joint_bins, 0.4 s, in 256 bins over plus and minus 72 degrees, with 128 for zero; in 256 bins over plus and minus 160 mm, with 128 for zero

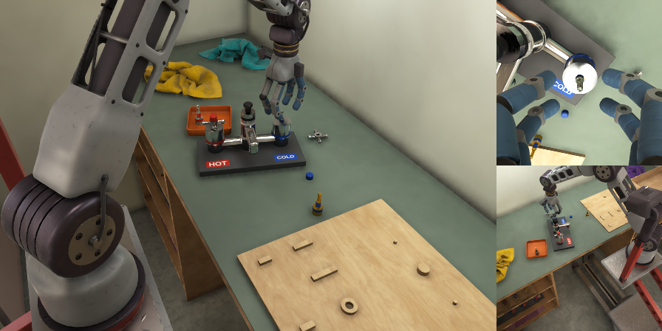R joints -29 37 88 0 55 10, 830 296 134, -1 0 -100, 95 32 -1, 48, tips 18 -32 146, 18 32 146, -18 32 147, -18 -31 146. Torso joints 393. Base. Camera 348 -484 690, 34 69 -64, 90 -44 -1

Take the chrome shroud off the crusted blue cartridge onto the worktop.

128 130 129 128 125 128 98 128 128 128 128 128 128 128 128 128 128 128 128 128 128 128 128
